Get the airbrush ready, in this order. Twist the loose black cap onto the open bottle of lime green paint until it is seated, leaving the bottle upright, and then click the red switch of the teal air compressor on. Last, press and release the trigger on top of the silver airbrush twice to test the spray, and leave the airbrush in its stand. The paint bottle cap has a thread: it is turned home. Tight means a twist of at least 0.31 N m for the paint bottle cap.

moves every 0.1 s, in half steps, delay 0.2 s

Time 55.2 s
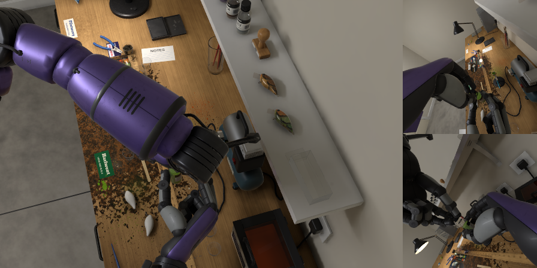C559 R488779385464500593593500536026t526554717i542607720m510606719r482575598l461573589e493826194 L487760386500600498554498416012t525439717i541400719m511400719r482425598l461427589e395666405

hold
L497498497
Ri498484495m500489496
hold
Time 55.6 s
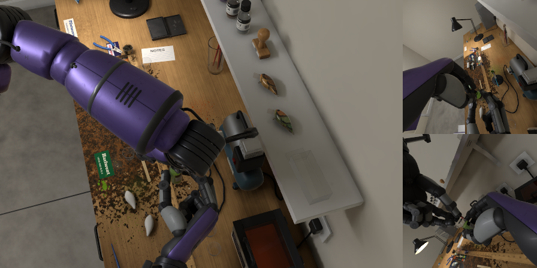C559 R488779384464500593593500536026t526554717i542607720m510606719r482575598l461573589e493826194 L487760386501600497555497416012t525439717i541400719m511401719r482425598l461427589e396666405

L499500499t502484496i498508497
L499504499
L497506497500512500500
L496506499500536500500
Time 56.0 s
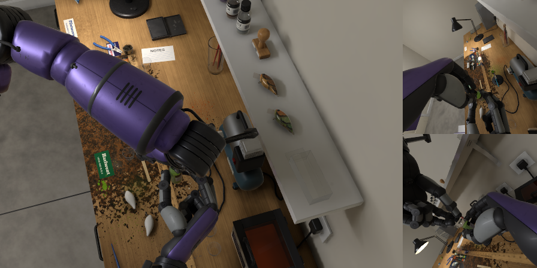C559 R488779384464500593593500536026t526554717i542607720m511607719r482575598l461573589e493826194 L487761386501600497555497416012t525439717i541400719m511401719r482425598l461427589e396667406

L496502499500554497500
L494498500500560497500
L496498499500560497500
L496500499500558497500
